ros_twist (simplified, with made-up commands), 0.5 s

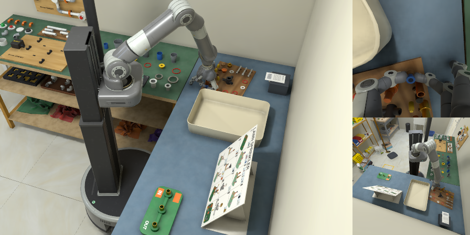R 526 268 14, 4 9 -99, -71 70 4, 12, tips 0 -20 158, 30 101 173, 0 15 160, -30 101 174. Base. Camera 337 -1371 1413, 0 70 -71, 100 -1 0

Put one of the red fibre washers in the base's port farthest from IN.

twist: {linear: {x: -0.009, y: -0.008, z: -0.001}, angular: {x: 0.00, y: 0.00, z: 0.04}}
gripper: {position: 0.014}
thumb: {thumb_x: 0.000, thumb_y: -0.028, thumb_z: 0.014}
index: {index_x: 0.000, index_y: 0.003, index_z: -0.002}
middle: {middle_x: 0.000, middle_y: 0.042, middle_z: 0.023}
ring: {ring_x: 0.000, ring_y: 0.001, ring_z: -0.002}
cmd_vel: {linear: {x: 0.000, y: 0.000}, angular: {z: 0.000}}
